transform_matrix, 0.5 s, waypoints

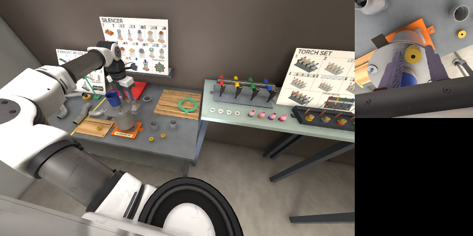R 673 361 211, 0 0 -100, -23 -97 0, 35. Base. Head 11 49. Camera 247 16 609, 65 13 -75, 20 -98 0
matrix: 0.973 -0.232 -0.003 0.673 -0.232 -0.973 -0.001 0.361 -0.003 0.002 -1.000 0.211; gripper: 0.035
base: 0.000 0.000 0.000
head: 0.199 0.848

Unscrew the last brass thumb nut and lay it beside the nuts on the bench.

matrix: 0.846 -0.533 -0.004 0.675 -0.533 -0.846 0.000 0.358 -0.003 0.002 -1.000 0.221
head: 0.198 0.848
